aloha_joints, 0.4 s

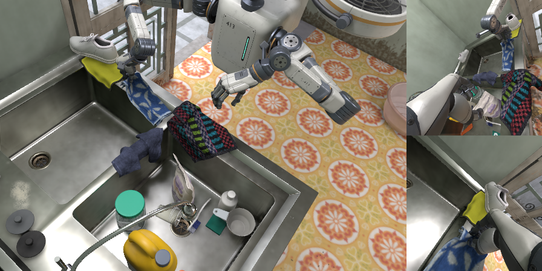R joints 83 65 -97 122 64 -109 146, 351 -305 296, -4 7 -100, 1 -100 -7, 2, tips 14 34 125, 21 51 126, 1 50 126, -12 47 122, -28 49 109. L joints 69 71 -38 141 92 -77 17, 330 129 474, 14 0 -99, -63 77 -9, 36, tips 15 -21 124, 21 -72 125, 4 -72 125, -13 -73 122, -27 -74 109. Torso joints 515. Camera 989 425 1232, -53 -28 -80, -60 79 12
[1.196, 1.233, -0.660, 2.468, 1.606, -1.342, 0.305, 0.38, 0.015, -0.021, 0.124, 0.021, -0.072, 0.125, 0.004, -0.072, 0.125, -0.013, -0.073, 0.122, -0.027, -0.074, 0.109, 1.447, 1.134, -1.699, 2.132, 1.109, -1.899, 2.541, 0.02, 0.014, 0.034, 0.125, 0.021, 0.051, 0.126, 0.001, 0.050, 0.126, -0.012, 0.047, 0.122, -0.028, 0.049, 0.109, 0.515]

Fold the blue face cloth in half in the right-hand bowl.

[1.195, 1.233, -0.660, 2.468, 1.606, -1.341, 0.306, 0.37, 0.015, -0.020, 0.125, 0.021, -0.072, 0.125, 0.004, -0.071, 0.125, -0.013, -0.072, 0.122, -0.027, -0.075, 0.109, 1.549, 1.206, -1.533, 2.242, 1.273, -1.881, 2.545, 0.00, 0.019, 0.071, 0.108, 0.019, 0.030, 0.116, 0.005, 0.039, 0.120, -0.012, 0.048, 0.122, -0.028, 0.050, 0.109, 0.515]
